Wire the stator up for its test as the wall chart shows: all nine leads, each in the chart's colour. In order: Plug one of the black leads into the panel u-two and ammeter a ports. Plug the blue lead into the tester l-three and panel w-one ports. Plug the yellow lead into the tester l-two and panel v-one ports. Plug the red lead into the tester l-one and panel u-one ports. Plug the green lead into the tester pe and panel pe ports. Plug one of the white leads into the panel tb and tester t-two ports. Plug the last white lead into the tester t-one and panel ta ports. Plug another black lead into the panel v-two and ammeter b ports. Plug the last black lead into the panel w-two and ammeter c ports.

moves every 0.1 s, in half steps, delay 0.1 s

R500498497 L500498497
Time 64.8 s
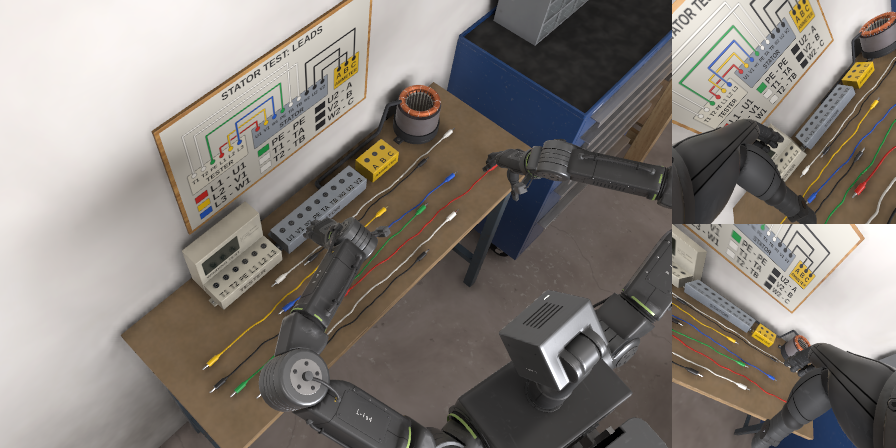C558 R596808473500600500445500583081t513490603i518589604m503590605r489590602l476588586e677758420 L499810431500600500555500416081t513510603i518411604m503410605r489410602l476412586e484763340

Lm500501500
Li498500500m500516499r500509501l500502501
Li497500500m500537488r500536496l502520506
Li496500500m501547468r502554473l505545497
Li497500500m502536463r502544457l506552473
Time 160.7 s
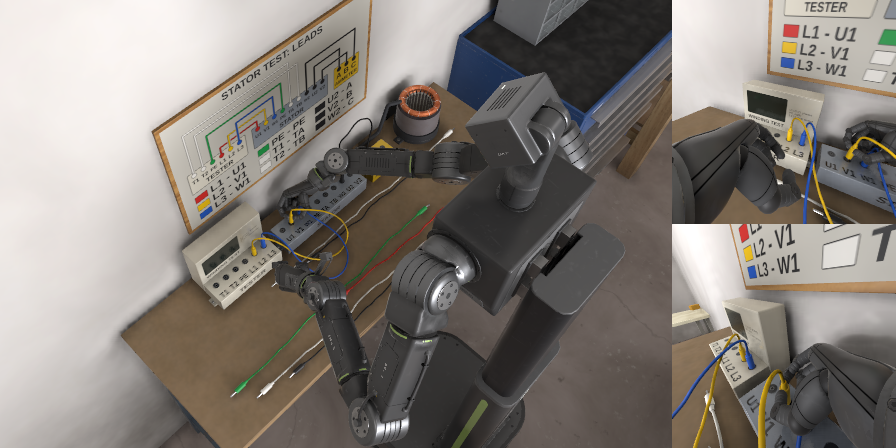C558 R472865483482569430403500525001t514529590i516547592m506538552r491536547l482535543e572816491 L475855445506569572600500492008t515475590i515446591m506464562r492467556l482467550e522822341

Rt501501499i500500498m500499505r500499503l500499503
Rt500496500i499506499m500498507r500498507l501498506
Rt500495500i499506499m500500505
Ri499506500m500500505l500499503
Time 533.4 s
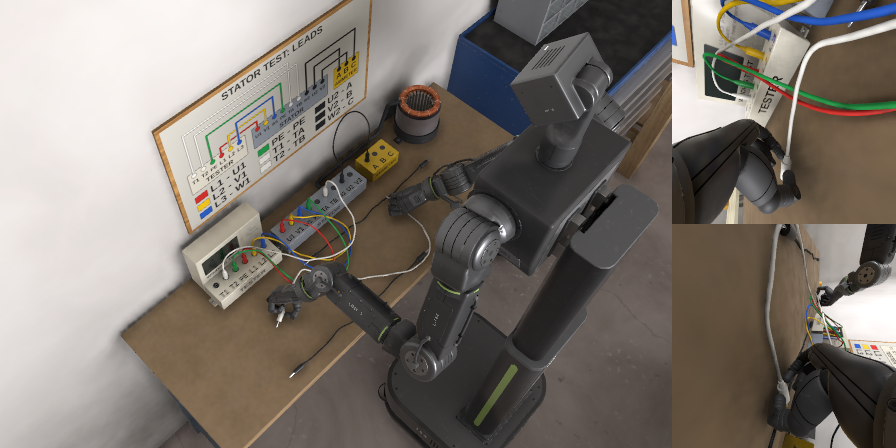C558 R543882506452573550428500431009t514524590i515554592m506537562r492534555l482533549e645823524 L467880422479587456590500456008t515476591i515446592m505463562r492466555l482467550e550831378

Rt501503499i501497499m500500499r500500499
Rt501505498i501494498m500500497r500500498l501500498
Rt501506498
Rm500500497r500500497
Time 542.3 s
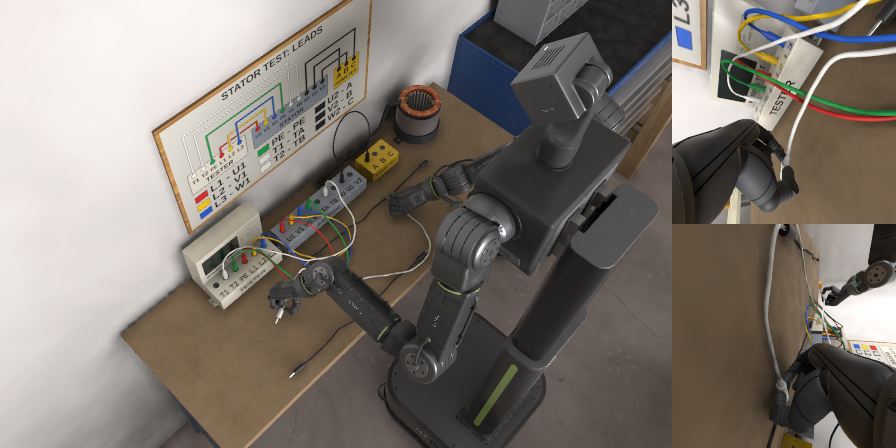C558 R543881506452572550428500431004t514528591i515551592m506537562r492534556l482533550e645823524 L467874422479588457590500456002t515471591i516452592m506462553r491465547l482465543e550831377

Rt501506496i501492495m500500499r500500499l500500499
Rt502515490i503485488m500500497r500500497l500500498
Rt503522485i505480483l501500498
Rt503521486i505480484m500500497l501500498
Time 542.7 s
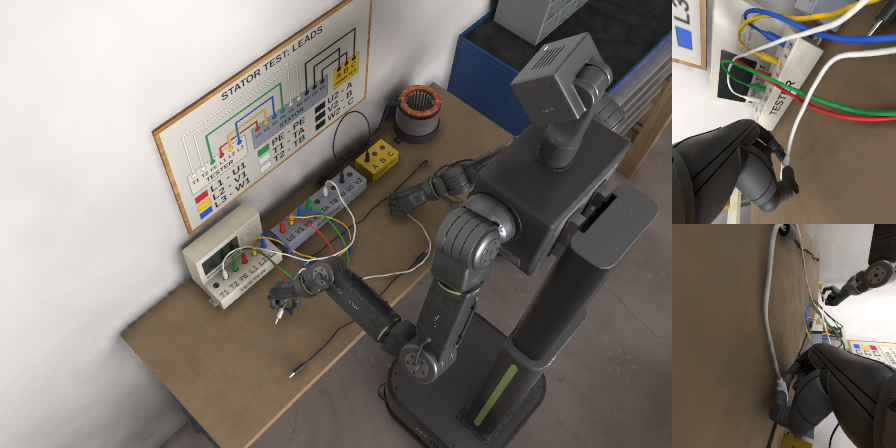C558 R543881506452572550428500431002t515528590i515548591m506537561r492534554l482533549e645823524 L467874422479588457590500456002t515471591i516452592m506462553r491465547l482465543e550831377

Rt503523485i505478484m500500497r500500498l501500498
Rr500500498
Ri505478483m500500497r500500498l500500498
Rr500500498l500500498
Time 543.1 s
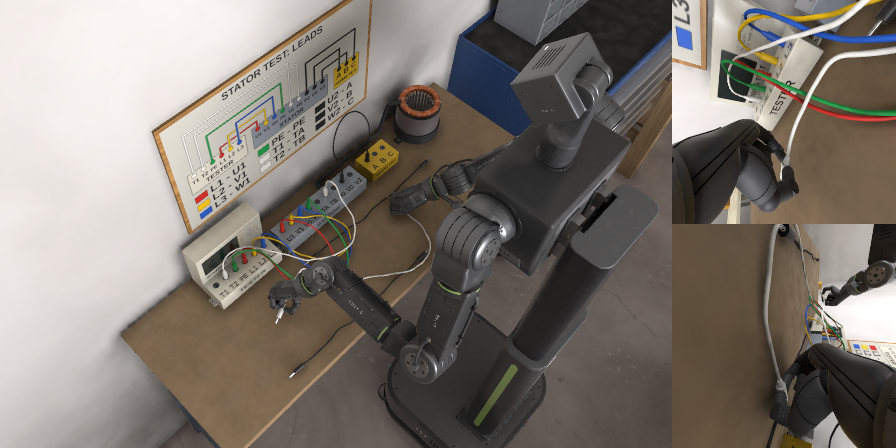C558 R543881506452572550428500431002t514528591i515548592m506537557r492533551l483533547e645823524 L467874422479588457590500456002t515471591i516452592m506462553r491465547l482465543e550831377

hold
Rm500500498r500500498l500500498
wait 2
R502492499i505478482m500501498r499501499l500501499
R502482499
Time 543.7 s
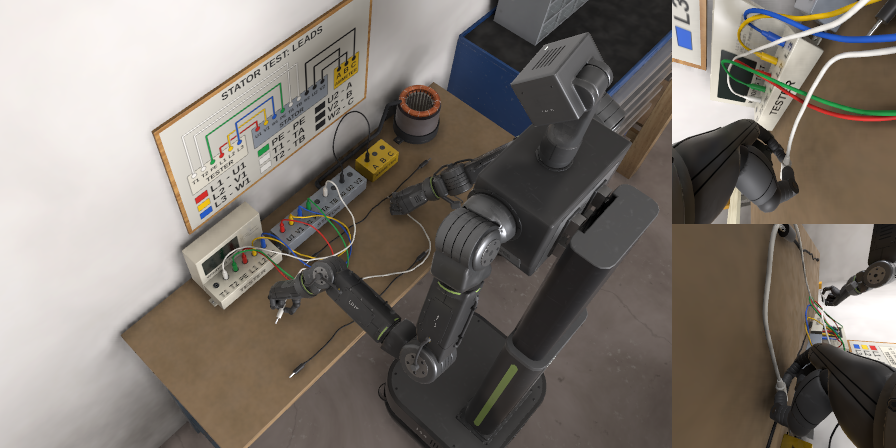C558 R543881506452572550428500431002t514528591i515548592m506537554r492533549l482533544e645823524 L467874422479588457590500456002t515471591i516452592m506462553r491465547l482465543e550831377

R505470496
R508464494
R508472494t504523483i505478481r500501499l500501499
hold
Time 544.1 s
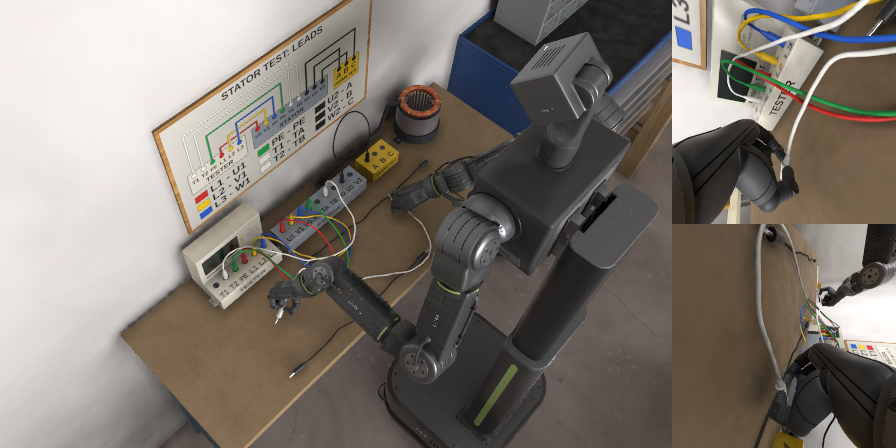C558 R543877505452572550428500431002t514528591i516548593m506538552r491534548l482534543e646821526 L467874422479588457590500456002t515471591i516452592m506462553r491465547l482465543e550831377

hold
hold
R493466481484502499500 L496478495511498507500
R484432459468504497500 L493456491524496514500
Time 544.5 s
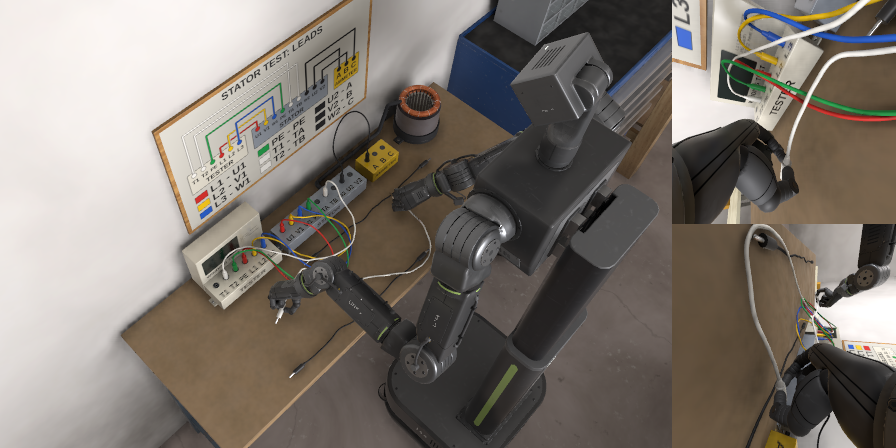C558 R544875505452572550428500431002t515529591i516548592m506538552r491535547l482535542e647821526 L467874422479588457590500456002t515471591i516452592m506462553r491465547l482465543e550831377

R477410447459506496500e466480531 L490442487532496518500
R474412447458506495500e460482526 L490438487533496520500
R468422452457508493500 L489440489533496520500
R463432455457510493500t503519487i504482487r500501500 L489440489533494520500
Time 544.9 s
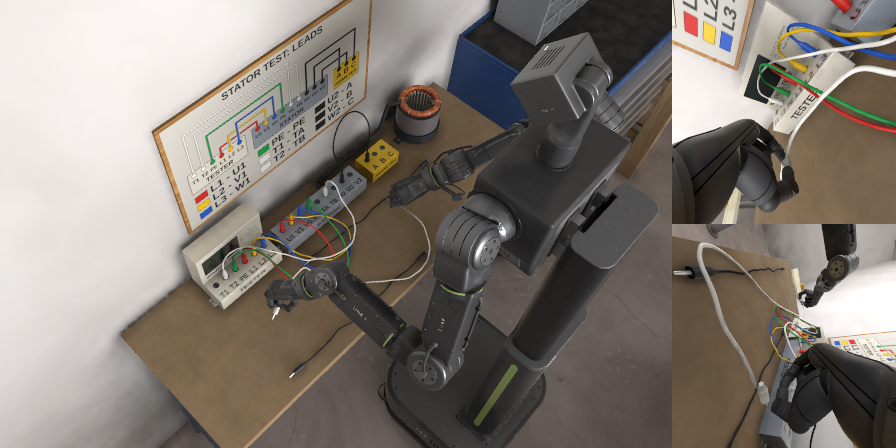C558 R541864498454581537426488434000t516534588i517542589m506538552r491535547l482535542e642818530 L466867421473591469590513459002t515471591i516452592m506462553r491465547l482465543e554829372

R457442460458514492500 L485444491535494516500
R461456469465512491500i504482486 L485456494529494511500
R477476483t503522484i504481484 L489476496516496505500
R492490493 L496490498507498502500
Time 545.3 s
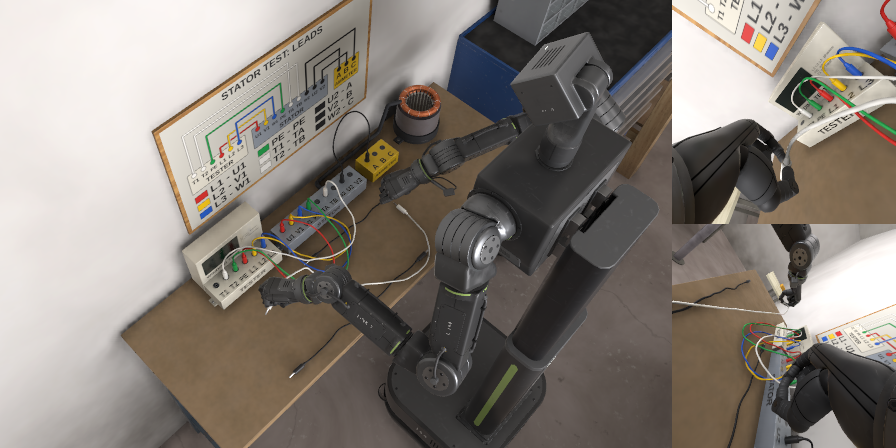C558 R533852489461591516420475446000t516534589i517541590m506538552r492536547l482535542e633819530 L462856420463592489589532468002t515471591i516452592m506462553r491465547l482465543e558828369

hold
Rt502516489i503486489m500500499r500501499l500501499
Rt501511492i502491492m500501498r500501498
Rt500507495i501494495l500501498
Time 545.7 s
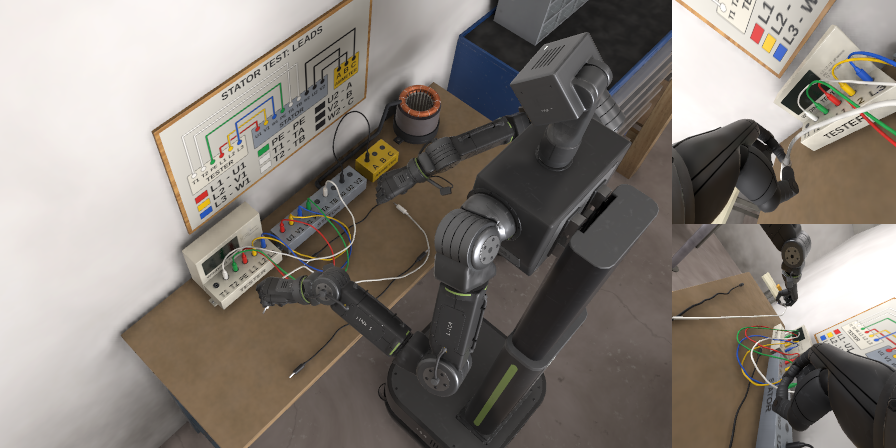C558 R531851488462592513419474447000t516535590i517541591m506538552r492536547l482535542e632819530 L461855419462592492589533470002t515471591i516452592m506462553r491465547l482465543e558828369

Rt500504496i501497497m500501498r500501498
R498498497t500501498i501499499m500500499 L497496500504498499500
R483498488496504501500t499497499i500504500m500499503r500499501l501499502 L484488505516494495500
R469498476493506501500t499489502i498512502m500498506r500498506l501498506 L469480509527490492500
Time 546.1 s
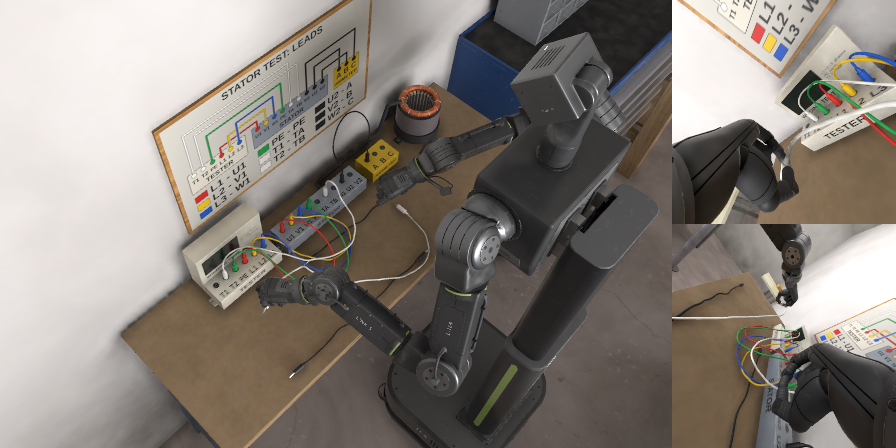C558 R531851488462592513419474447000t515533589i518542590m506539550r492537545l481536540e632819530 L461854420463593493590534471002t515471591i516452592m506462553r491465547l482465543e558828369

R460498471492508499500t499486502i498516502m500498511r500497508l501497507 L460474511535488490500
R457496467492508499500t499489501m500499506 L456474509538488491500
R457496467490510500500t500495500i498506500m500500505 L456472509538488491500
R460496468490510500500t500500499m500500503r500500502l500500501 L459474509537486489500
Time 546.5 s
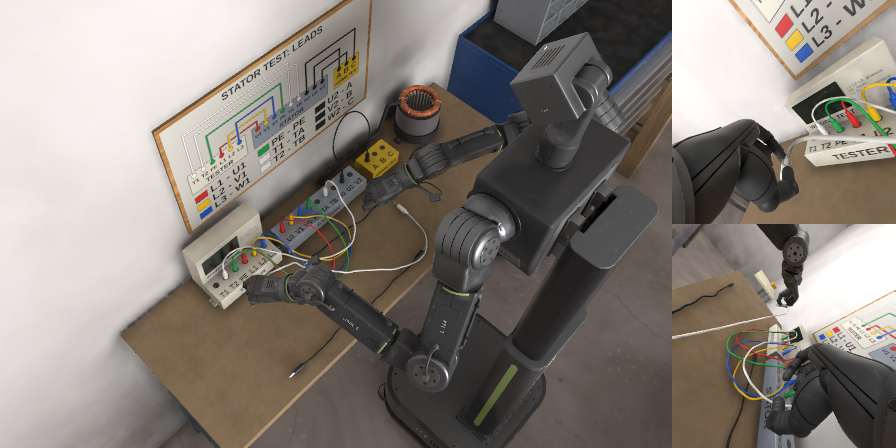C558 R523851483464593510416472453014t514521590i516558592m506537559r492534552l482533547e625822525 L454850422469594510593533485002t515471591i516452592m506462553r491465547l482465543e552829372

R458496469490508500500t500501500i499499500l500500501 L460472511535486490500
R458496469490508500500i500499500r500500502l500500501 L460474511537486492500
R458496469491508502500t500501500i500499500l500500501 L459476512538486491500
R458496469491508502500l500500502 L459478512538486491500
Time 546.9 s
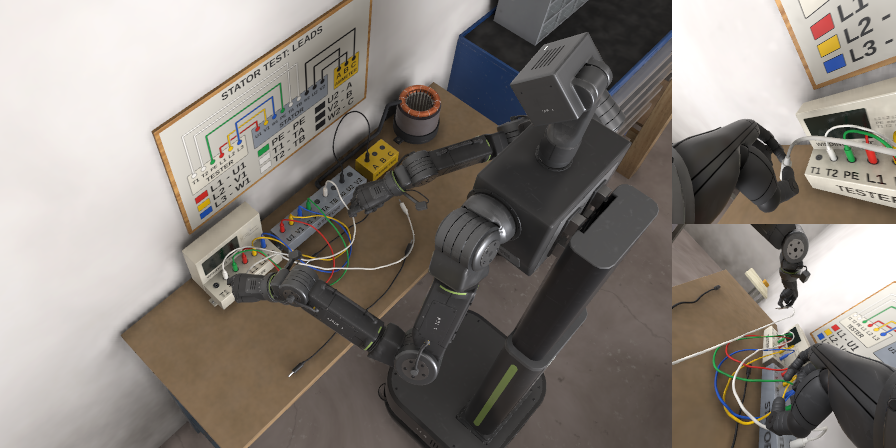C558 R515850477464593505414469460013t514521590i514557592m506536562r492534554l482533548e618824519 L446846425473592530596528500002t515471591i516452592m506462553r491465547l482465543e546829376

R458496469491508502500i500499500r500500501 L459484516537486489500
R460496468490510500500 L459492519537486489500
R461496469490510500500t500501501i500499500 L458502525536486487500
R460496471490508500500 L458514530536486487500t502477483i505522481r500499500
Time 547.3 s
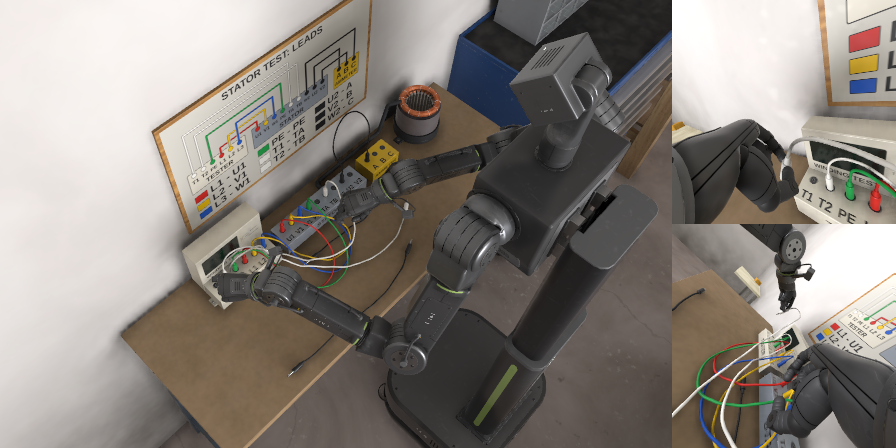C558 R507850471464593502412467466012t514522590i514556592m506536562r492534555l482533550e611826512 L438844428476584549597519514002t515471591i516452592m506462553r491465547l482465543e540830382

R458496469491508502500 L459524535535488486500
R458496469491508502500e460494465 L460534536532488486500
R460496468490508500500e456488473 L464540535529488488500
R460496468490508500500e454482483 L470544530523490490500
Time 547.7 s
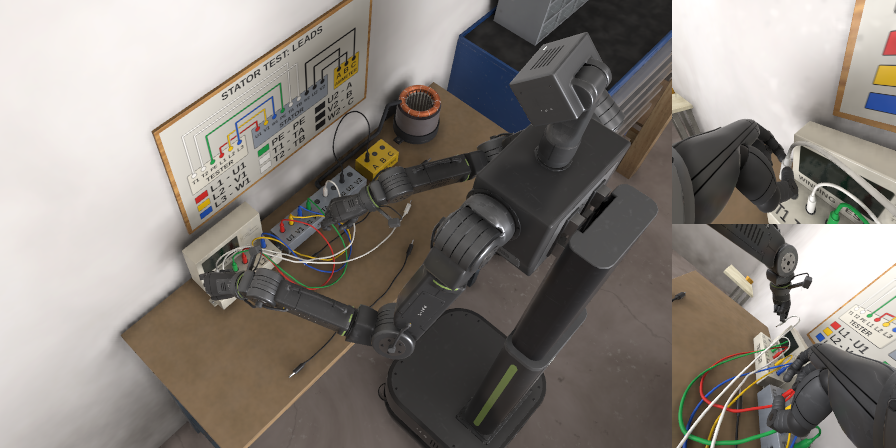C558 R500850466465593499410466472011t514523591i514556592m506536562r492534556l482533550e604826504 L431847434479575562597507523002t514471591i516452592m506462553r492464547l482465543e534830390

R460496468490508500500e452478484 L483546521514494495500
R464496473493508501500e457478487 L493542511
R479496483496506501500e471486492 L500526503
L503510500
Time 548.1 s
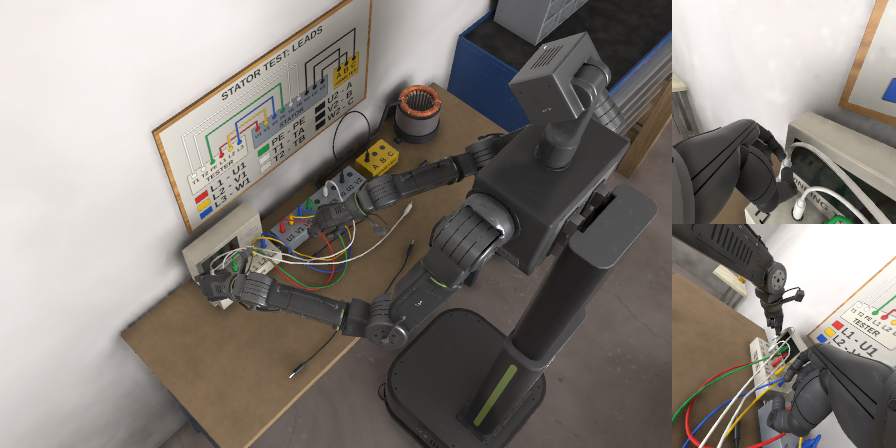C558 R492850460465593495409464479011t514523591i514556592m506536562r492534556l482533550e596823501 L426856439480569569596500528002t514471591i516452592m506462553r492464547l482465543e531830396

hold
R503498500
L503498500
hold
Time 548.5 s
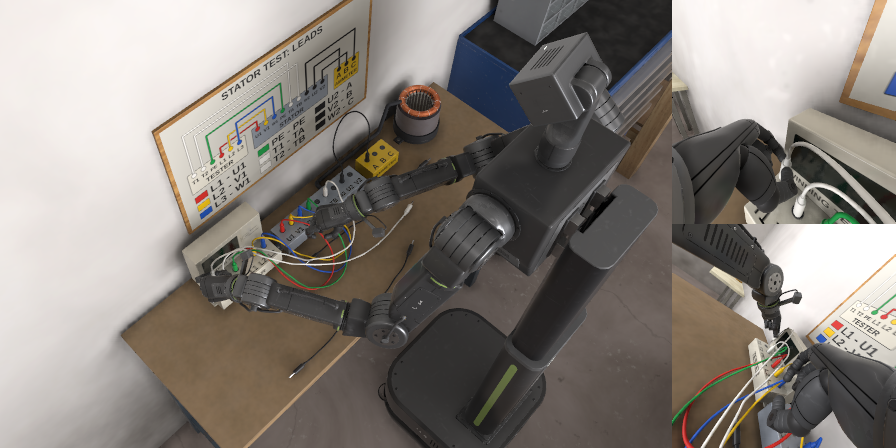C558 R491849460464593495409464480011t514523591i514556592m506536562r492534556l482533550e595822501 L426857439480569569596500528002t514471591i516452592m506462553r492464547l482465543e531830396

L502500499
L503508500
L503514500
L504520502
